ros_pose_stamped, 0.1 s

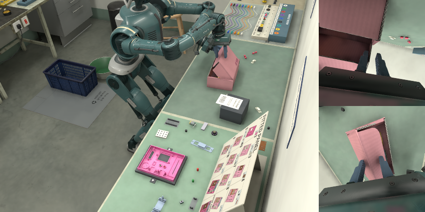R 525 -35 162, 18 0 -98, -98 0 -18, 38. L 506 89 107, 92 3 -38, -3 100 0, 21. Base. Camera 836 -1424 1082, -34 66 -67, 91 40 -6
right_pose: {position: {x: 0.5251, y: -0.0345, z: 0.1620}, orientation: {x: -0.703, y: 0.706, z: -0.064, w: 0.062}}
right_gripper: {position: 0.0376}
left_pose: {position: {x: 0.5064, y: 0.0889, z: 0.1069}, orientation: {x: -0.014, y: 0.832, z: 0.009, w: 0.555}}
left_gripper: {position: 0.0209}
base: {forward: 0.0000, left: 0.0000, turn_left: 0.000}

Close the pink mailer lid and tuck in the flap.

right_pose: {position: {x: 0.5250, y: -0.0323, z: 0.1573}, orientation: {x: -0.702, y: 0.707, z: -0.060, w: 0.063}}
right_gripper: {position: 0.0360}
left_pose: {position: {x: 0.4865, y: 0.0838, z: 0.1190}, orientation: {x: -0.012, y: 0.834, z: -0.003, w: 0.552}}
left_gripper: {position: 0.0221}
